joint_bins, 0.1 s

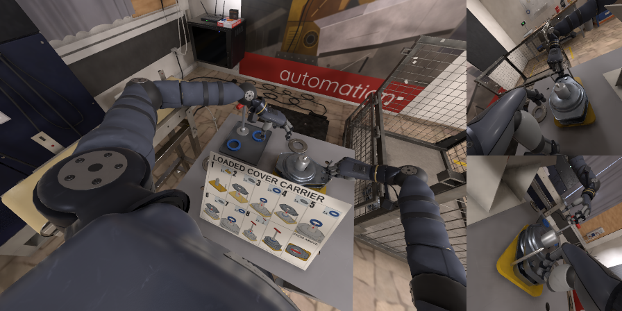R joints 47 16 -35 52 86 -76 -99, 622 -84 767, 21 28 -94, -22 95 23, 0, tips 14 51 120, 23 50 123, 9 57 124, -10 43 56, -22 42 50. L joints 73 56 -85 94 103 -40 -27, 566 183 871, 3 -16 -99, -57 81 -15, 82, tips 15 2 124, 24 -95 125, 7 -95 125, -10 -40 66, -21 -39 60. Torso joints 654. Base. Head 38 54. Camera 108 45 1356, 46 36 -81, 62 -79 0

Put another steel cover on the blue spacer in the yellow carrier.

128 128 128 128 128 128 128 0 129 128 128 128 129 129 128 127 128 128 128 128 128 128 128 129 133 125 133 116 133 150 227 128 129 128 128 127 128 128 128 128 128 128 128 128 128 128 128 128 128 128 128 128
